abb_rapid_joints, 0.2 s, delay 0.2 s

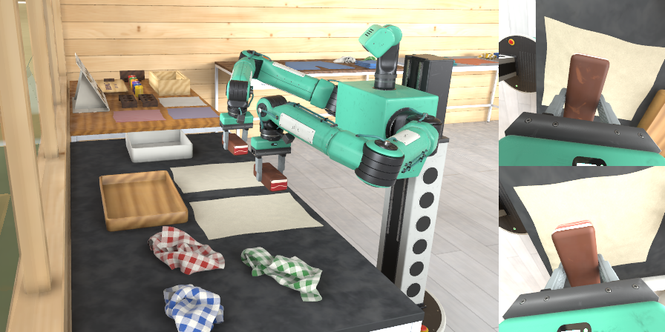R joints 113 37 -106 108 -77 93 -23, 538 -180 113, -1 -18 -98, 100 0 -1, 57. L joints 93 41 -80 109 96 -101 -22, 540 166 118, 0 0 -100, 100 0 0, 57. Torso joints 494. Base. Camera 1086 1489 649, -32 -89 -33, -94 33 2
T_ROB_R: MoveAbsJ [113.1,37.2,-105.7,108.3,-76.9,92.7,-22.5], vmax, fine, tool0;
T_ROB_R: g_MoveTo 56.7;
T_ROB_L: MoveAbsJ [93.3,40.9,-79.6,108.8,96.3,-100.8,-21.6], vmax, fine, tool0;
T_ROB_L: g_MoveTo 57.3;
Set_torso [493.8];
Set_base [0.0,0.0,0.0];

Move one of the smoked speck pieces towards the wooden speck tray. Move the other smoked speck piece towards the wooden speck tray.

T_ROB_R: MoveAbsJ [109.9,37.1,-107.1,109.3,-80.2,90.1,-21.0], vmax, fine, tool0;
T_ROB_R: g_MoveTo 51.5;
T_ROB_L: MoveAbsJ [90.0,41.3,-81.0,109.5,92.8,-98.2,-21.9], vmax, fine, tool0;
T_ROB_L: g_MoveTo 52.2;
Set_base [0.1,0.1,0.0];
